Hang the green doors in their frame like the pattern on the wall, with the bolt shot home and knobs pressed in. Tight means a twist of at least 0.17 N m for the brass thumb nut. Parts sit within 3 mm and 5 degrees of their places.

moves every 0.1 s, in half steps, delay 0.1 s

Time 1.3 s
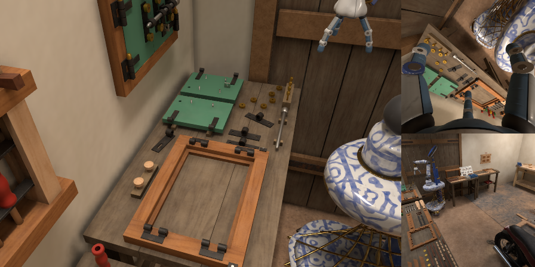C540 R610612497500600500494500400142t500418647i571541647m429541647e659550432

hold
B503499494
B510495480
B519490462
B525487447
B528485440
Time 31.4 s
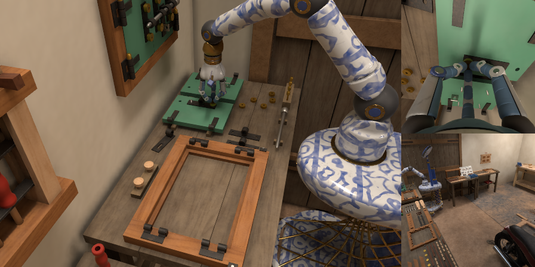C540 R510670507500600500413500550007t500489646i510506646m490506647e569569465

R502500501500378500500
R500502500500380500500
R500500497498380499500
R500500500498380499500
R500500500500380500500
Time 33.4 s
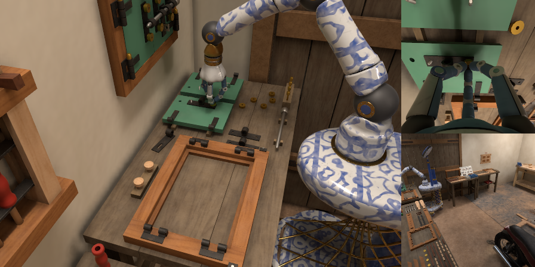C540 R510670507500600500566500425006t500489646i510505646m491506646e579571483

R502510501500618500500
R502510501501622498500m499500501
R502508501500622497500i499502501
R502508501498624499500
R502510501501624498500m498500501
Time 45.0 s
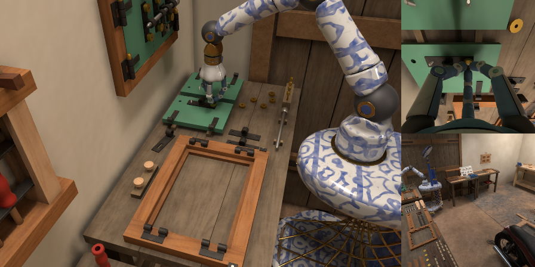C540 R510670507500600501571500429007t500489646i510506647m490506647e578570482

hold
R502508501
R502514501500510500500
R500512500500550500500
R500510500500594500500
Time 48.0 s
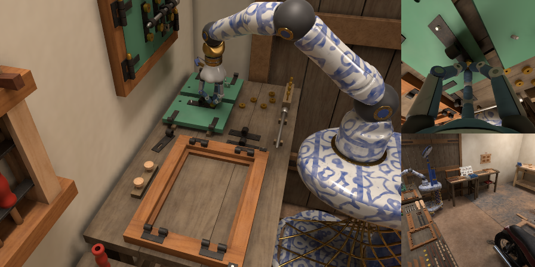C540 R510671507500600500600500504006t500489647i508507646m490506646e557576448

R500494500501522498500i505503503
R500494500500456500500m497501502
R500496500500406500500i501499500m501500500
R500498500500384500500i498497498m503499499
R500498500500380500500i498497498
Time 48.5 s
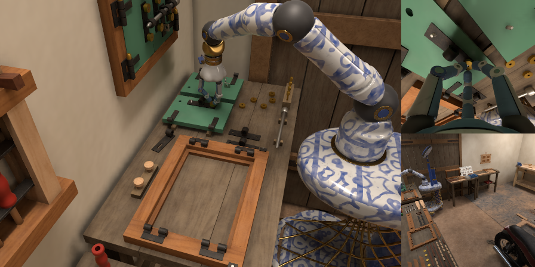C540 R510670507500600500600500506012t500489646i512509649m486507648e557576448

R500500500498380499500
R500500500498378499500
R500498500499378502500m501500499
R500498500499380502500
R500500500500380500500e513492522
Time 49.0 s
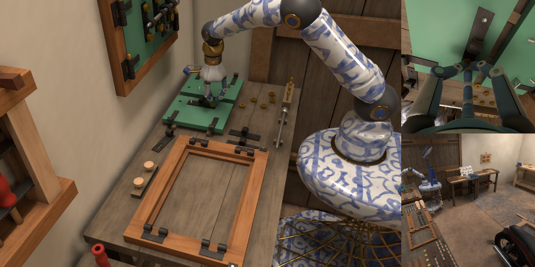C540 R510670507500600500539500592008t500489646i511507647m489506647e562572456

R500502500498378499500i499499500
R500500500498380499500
R500498500500380500500
R500500500499378502500
R500500500498378499500
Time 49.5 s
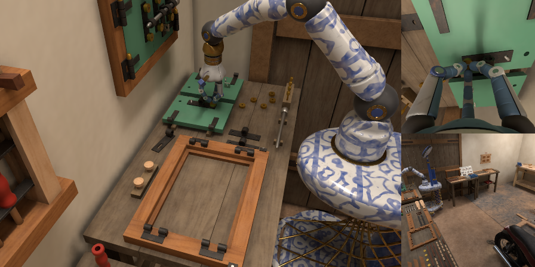C540 R510670507500600501435500576007t500489646i510506647m490506646e567569462

R500500500498380499500
R501500498500380500500
R500500500499380502500
R500498500499378502500
R500500500500378500500
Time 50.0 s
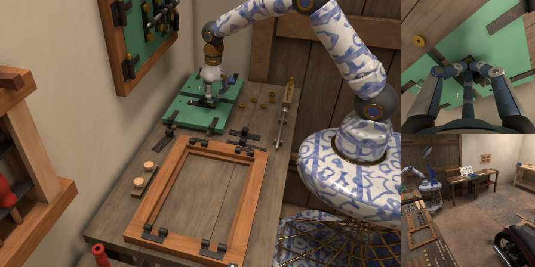C540 R510670507500600500403500475007t500489646i510506647m490506646e571569469

R500500500500380500500
R500500500498380499500
R500500500500378500500
R500500500500378500500e511502518
R501500498500380500500
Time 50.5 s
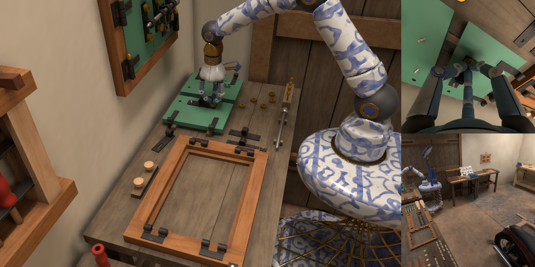C540 R510670507500600500481500402007t500489646i510506647m490506646e575569476

R500500500500380500500
R500500500500388500500
R500500500500428500500
hold
R500498500499496502500
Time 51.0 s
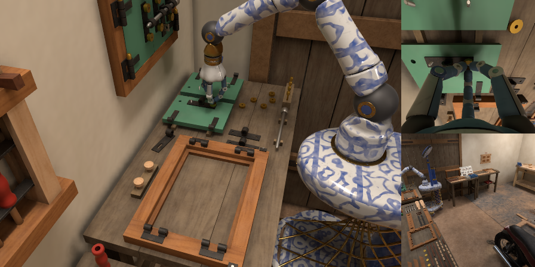C540 R510670507500600501571500429007t500489646i510506647m490506646e578570481

hold
hold
R500508500
R500516500500508500500
R500514500501550498500
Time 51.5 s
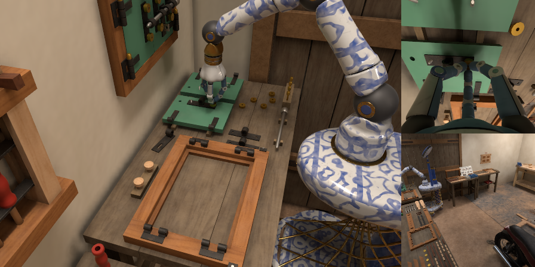C540 R510671507500600500571500430007t500489646i510506647m490506646e578570482

R501510498501594498500
R500510500500618500500i501501501
R500510500500622500500i501502501m500500501
R500508500500624500500
R499508502500624500500i502503501
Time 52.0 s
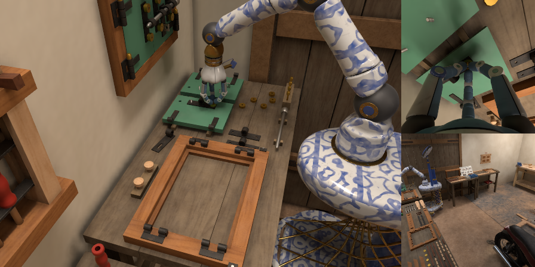C540 R511671507500600500501500400006t500489646i509504646m491506646e575569477

R500508500500624500500m499500501
R500508500498622499500
R500508500498622499500i501504502m498499502
R502508501501624498500m497499502
R502508501501624498500
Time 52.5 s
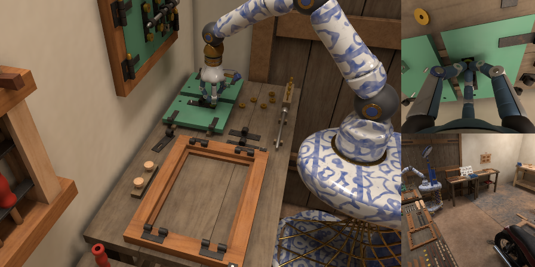C540 R510671507499600500411499455006t500489647i510504646m492506646e571569470

R500510500498622499500i501505502
R500510500498622499500m496500502
R501510498501624498500i501505502m495499502
R500510500501624498500i501505502
R502510501500624500500i501505502m495499502
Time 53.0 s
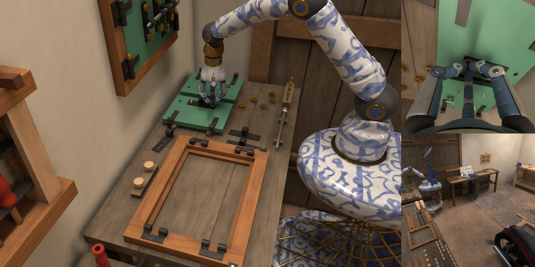C540 R510671507500600500421500561006t500489647i510505646m492506646e567570464

R502510501500622500500m494499502e477512469
R501510498500622500500i501506503
R502510501498624499500
R503510500498624499500m494498502
R503510500501624498500i502507502m493498502
